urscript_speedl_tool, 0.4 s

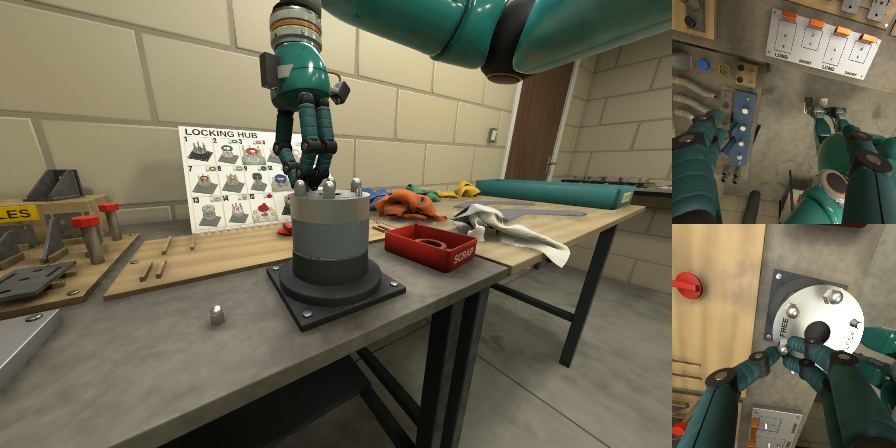R -47 18 311, 0 100 0, 70 0 -71, 4, tips 0 -13 145, 12 12 147, -12 6 146. L -460 -245 -171, 0 100 0, 77 0 64, 126, tips 0 75 145, 12 -74 147, -12 -74 147. Base. Head -40 15. Camera 1018, 0 26 97, 100 0 0

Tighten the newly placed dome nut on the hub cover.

speedl(in_tool([0.000, -0.003, 0.001, 0.00, 0.00, 0.31]), a=5) # right
rq_move(255) # right
set_thumb([0.000, 0.030, -0.018]) # right
set_index([0.000, -0.025, -0.013]) # right
set_middle([0.000, -0.024, -0.013]) # right
speedl(in_tool([0.000, 0.000, 0.000, 0.00, 0.00, 0.00]), a=5) # left
rq_move(0) # left
set_thumb([0.000, 0.000, 0.000]) # left
set_index([0.000, 0.000, 0.000]) # left
set_middle([0.000, 0.000, 0.000]) # left
set_base([0.000, 0.000, 0.000])
set_head([0.00, 0.00])
